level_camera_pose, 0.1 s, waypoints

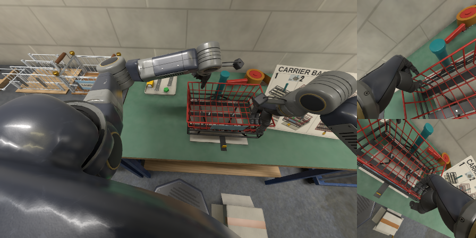R 287 433 238, 1 96 -28, 6 28 96, 30, tips 15 24 124, 21 70 125, 4 69 125, -13 70 122, -27 72 109. L 109 435 462, 1 100 1, -5 1 -100, 9, tips 15 -30 124, 16 -64 126, 7 -44 74, -10 -40 66, -22 -39 60. Base. Head 28 58. Camera 618, 0 85 53, 100 0 0
R572608310501596472506528596030t500500500i500500500m500500500r500500500l500500500 L527609365501600501495501400009t500500500i500500500m500500500r500500500l500500500 B500500500 E500500

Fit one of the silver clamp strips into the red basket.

R572602311500596472507528596030t499499500i500499500r500501500l500501500 L527603367501600501495501400009m500500499r500500499 B501500500 E498499
